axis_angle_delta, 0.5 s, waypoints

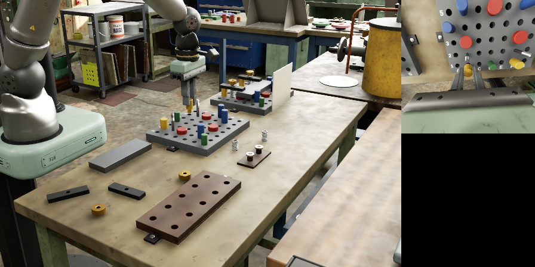R 365 305 66, 0 0 -100, 0 -100 0, 19. Base. Camera 1055 -666 483, -51 76 -40, 83 55 -2

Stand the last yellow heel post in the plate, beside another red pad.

position: 0.0 0.0 -0.8; rotation: 0.23 -0.78 0.58 0.1; gripper: 0.0
base: 0.0 0.0 0.0
